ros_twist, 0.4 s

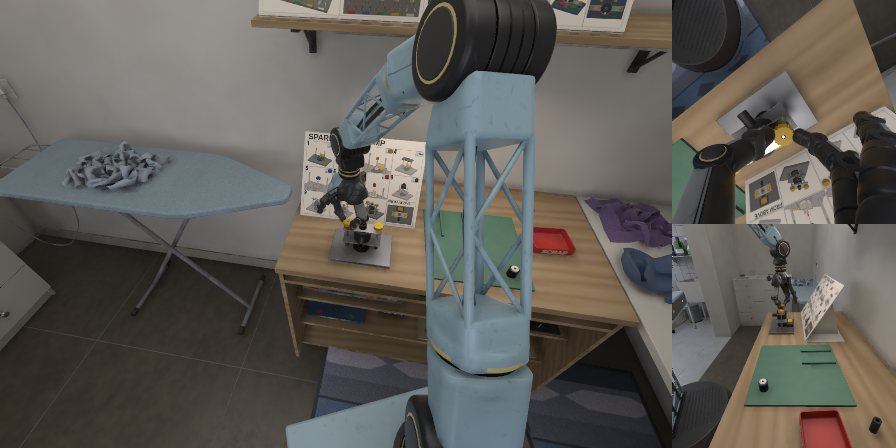R 706 -25 930, 0 0 -100, 88 48 -1, 22, tips 0 -24 175, 30 99 175, 0 21 177, -30 99 175. Camera 19 184 1638, 68 -17 -71, -24 -97 0

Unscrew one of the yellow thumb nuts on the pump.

twist: {linear: {x: -0.002, y: -0.001, z: 0.000}, angular: {x: 0.01, y: 0.00, z: 0.13}}
gripper: {position: 0.017}
thumb: {thumb_x: 0.000, thumb_y: -0.068, thumb_z: 0.029}
index: {index_x: 0.000, index_y: 0.000, index_z: 0.000}
middle: {middle_x: 0.000, middle_y: 0.098, middle_z: 0.053}
ring: {ring_x: 0.000, ring_y: 0.000, ring_z: 0.000}
